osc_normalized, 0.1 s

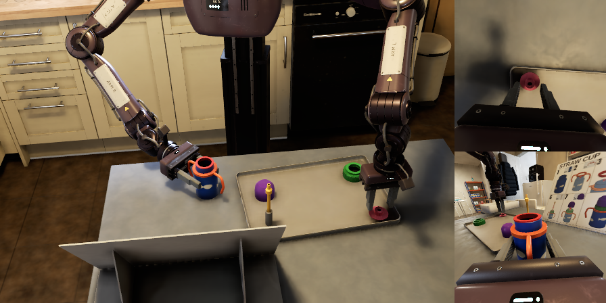R 507 -13 59, 50 86 -9, 87 -50 0, 61. L 537 439 47, 0 0 -100, 31 -95 0, 42. Base. Camera 1483 274 974, -75 -17 -63, -18 98 -5

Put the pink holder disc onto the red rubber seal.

[0.000, 0.000, 0.000, 0.000, 0.000, 0.000, 0.08, -0.001, -0.002, -0.032, 0.000, 0.000, 0.000, 0.52, 0.000, 0.000, 0.000]
